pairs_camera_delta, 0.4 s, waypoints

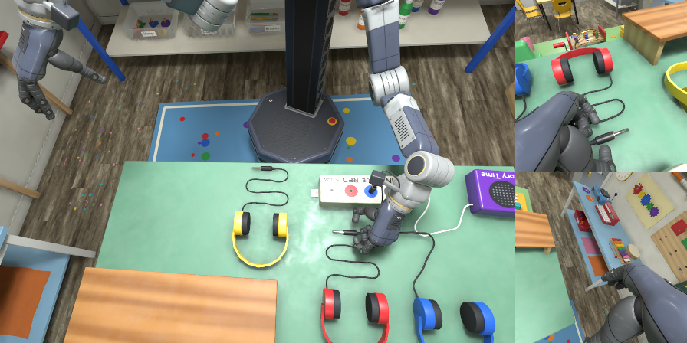R -359 -149 542, 11 39 91, -77 61 -17, 96, tips 15 -12 123, 21 106 124, 4 106 125, -13 107 122, -28 104 102. L 245 150 712, -39 24 89, 8 -95 29, 20, tips 17 -22 107, 17 -71 108, 6 -44 74, -10 -40 66, -22 -39 59. Base. Camera 765, -11 -39 -91

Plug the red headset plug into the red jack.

R: position x=+0 y=+0 z=+0 | L: position x=+2 y=+13 z=+24 grip=-8 thumb thumb_x=+0 thumb_y=-4 thumb_z=+0 index index_x=+1 index_y=+9 index_z=+0 middle middle_x=+0 middle_y=+0 middle_z=+0 ring ring_x=+0 ring_y=+0 ring_z=+0 little little_x=+0 little_y=+0 little_z=+0
